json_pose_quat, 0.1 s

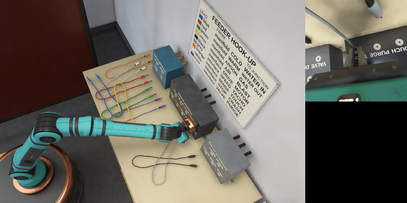R 936 -506 60, 73 -16 -66, 22 98 0, 12. Camera 374 -826 1352, 34 40 -85, 79 -62 3
{"arm": {"position": [0.936, -0.506, 0.060], "rotation": [0.408, 0.102, 0.906, -0.045], "gripper": 0.012}}

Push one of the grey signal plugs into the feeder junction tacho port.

{"arm": {"position": [0.944, -0.508, 0.060], "rotation": [0.414, 0.104, 0.903, -0.048], "gripper": 0.000}}
